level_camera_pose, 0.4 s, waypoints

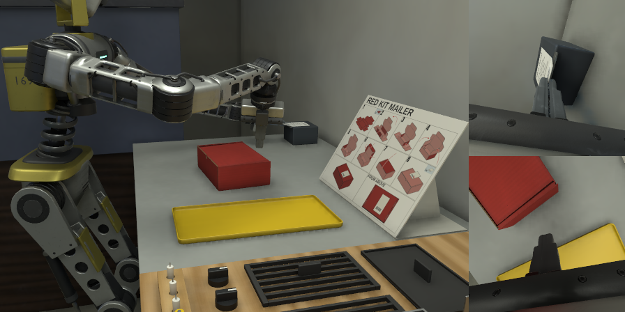R 68 306 1166, -5 96 27, 100 7 -6, 0. L 194 380 1772, 95 26 20, -25 97 -5, 0. Base. Camera 465, 0 28 96, 100 1 0
R517576542495596527600507494000 L548595693595526520475597495000 B500500500

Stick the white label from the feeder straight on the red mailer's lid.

R517576541 L538576691594526520475597494000
